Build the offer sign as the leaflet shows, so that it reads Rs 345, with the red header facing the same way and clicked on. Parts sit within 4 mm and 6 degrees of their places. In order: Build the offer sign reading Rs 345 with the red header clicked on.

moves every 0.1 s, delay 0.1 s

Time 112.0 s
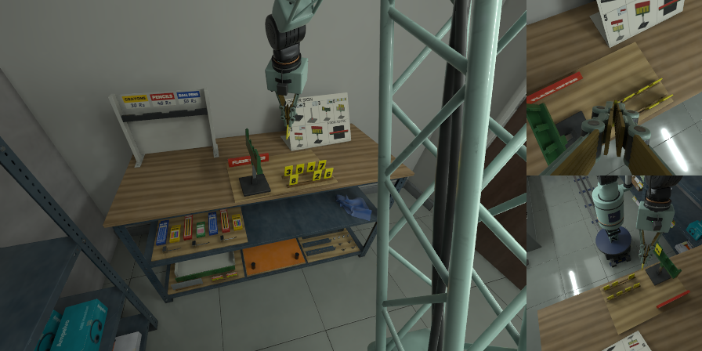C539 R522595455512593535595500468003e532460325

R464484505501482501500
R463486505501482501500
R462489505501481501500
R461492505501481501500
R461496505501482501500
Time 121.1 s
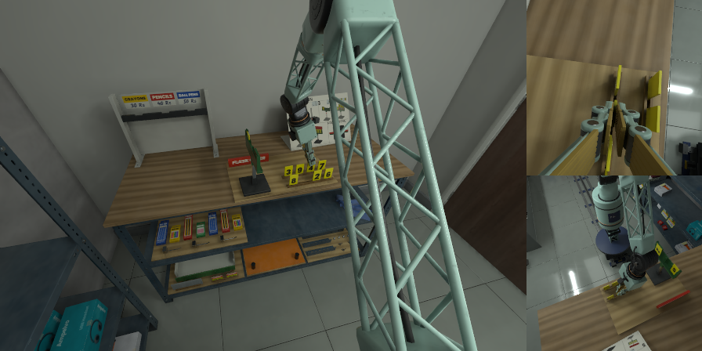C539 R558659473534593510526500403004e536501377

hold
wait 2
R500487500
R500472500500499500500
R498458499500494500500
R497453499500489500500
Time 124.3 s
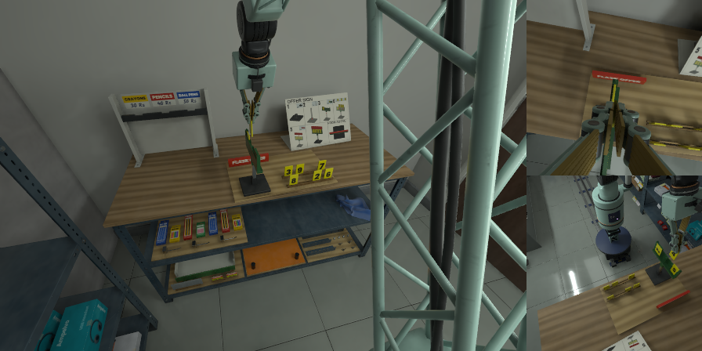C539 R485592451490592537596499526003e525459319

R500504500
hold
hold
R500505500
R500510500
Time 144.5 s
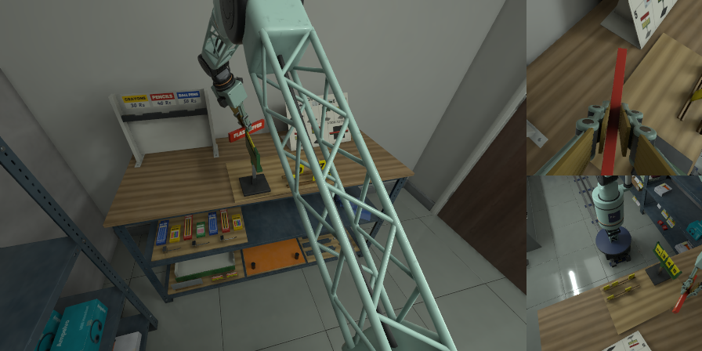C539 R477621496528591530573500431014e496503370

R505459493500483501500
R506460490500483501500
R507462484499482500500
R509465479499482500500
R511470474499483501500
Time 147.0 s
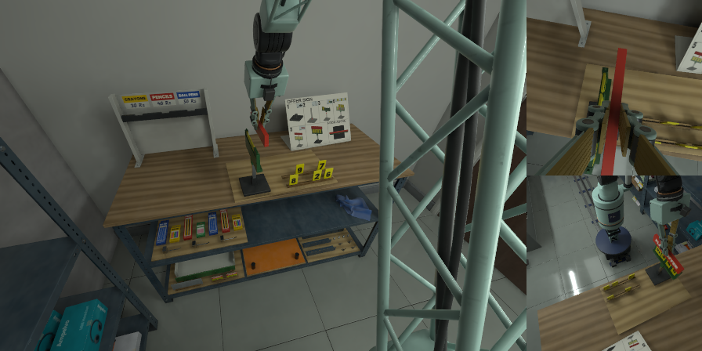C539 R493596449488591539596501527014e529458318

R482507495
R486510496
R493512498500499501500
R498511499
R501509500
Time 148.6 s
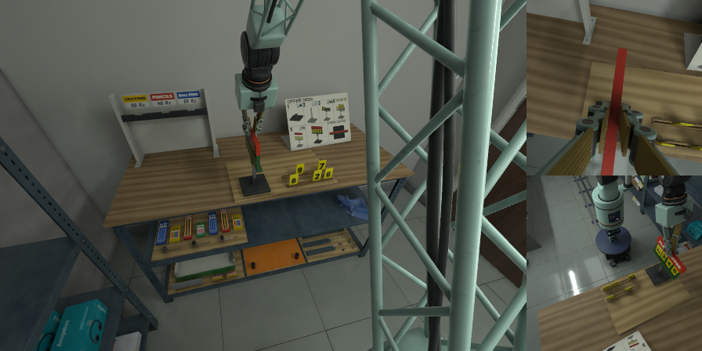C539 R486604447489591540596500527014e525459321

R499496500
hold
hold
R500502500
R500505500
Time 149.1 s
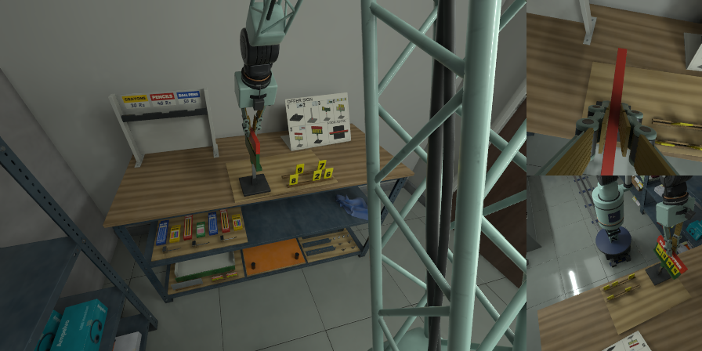C539 R486603447489591539596500527014e525459321

R500504500
hold
hold
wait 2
R500501500500500500525
hold
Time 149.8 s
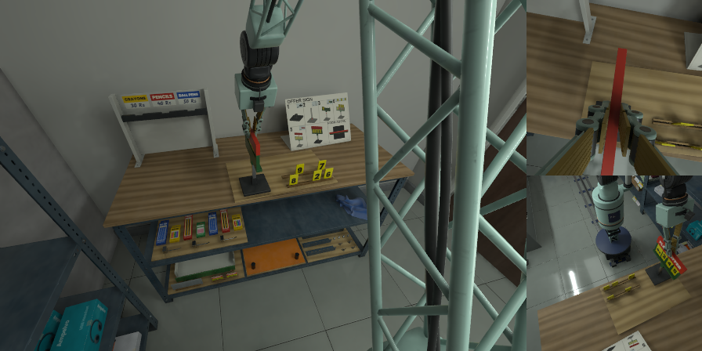C539 R486604447489591539596500527014e524460321

hold
hold
hold
hold
R500494500
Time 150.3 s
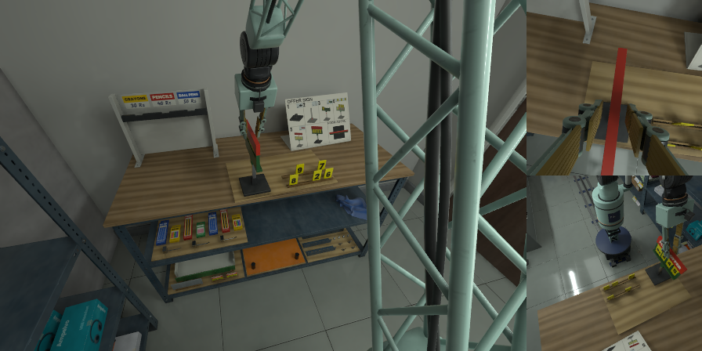C539 R486605447489591539596500527040e524460321

R500484500
R501474499
R501467497
R503463492500500500540
R505464483500500500540
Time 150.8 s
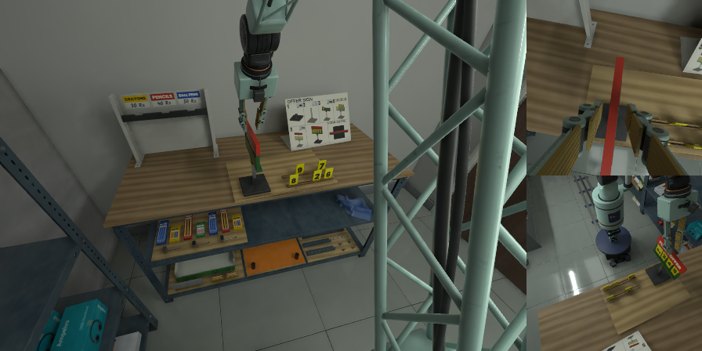C539 R486594446489591540596500527040e526457316

R507467477500500500540
R507471475499500500540
R507478479499500500540
R505485485499500500530
R503492491
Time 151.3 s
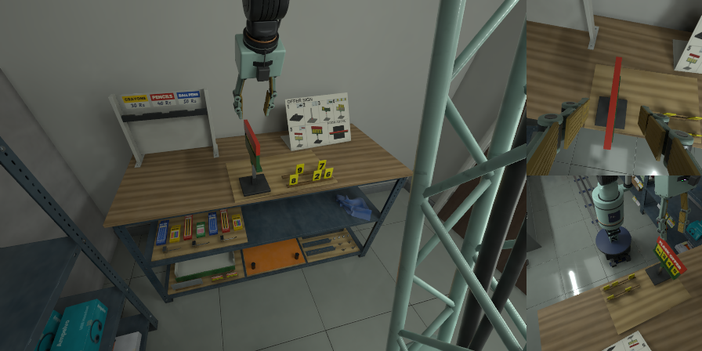C539 R490577435489591540596500527090e531451299

R501497497
R500500500
hold
hold
hold
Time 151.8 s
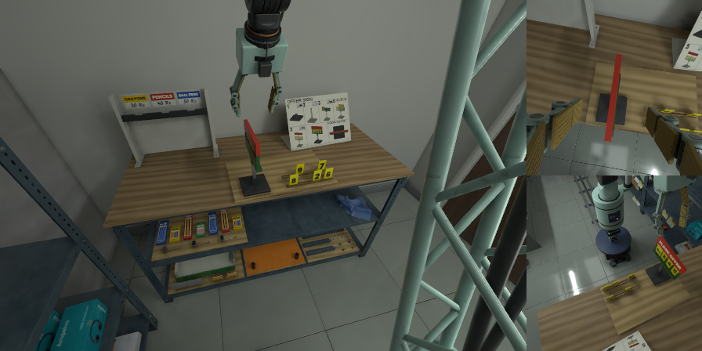C539 R490575433489591540596500527106e532450296

hold
hold
hold
hold
hold
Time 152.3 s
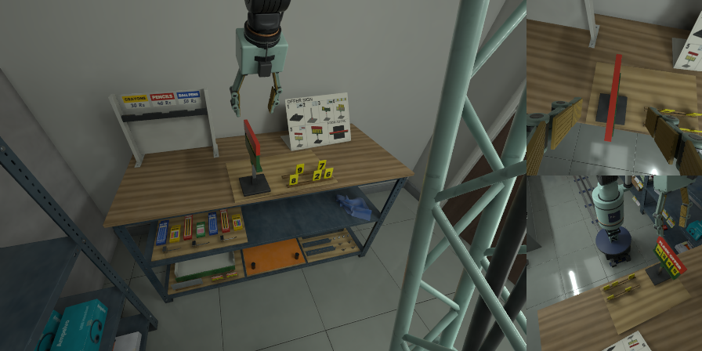C539 R490575433489591539596500527106e532450296

hold
hold
hold
hold
hold
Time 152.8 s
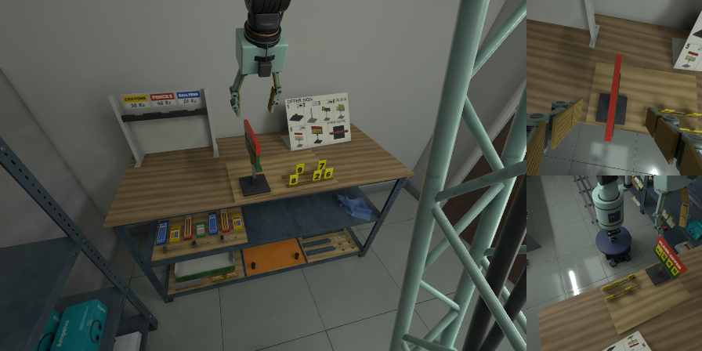C539 R490575433489591539596500527106e532450296

done
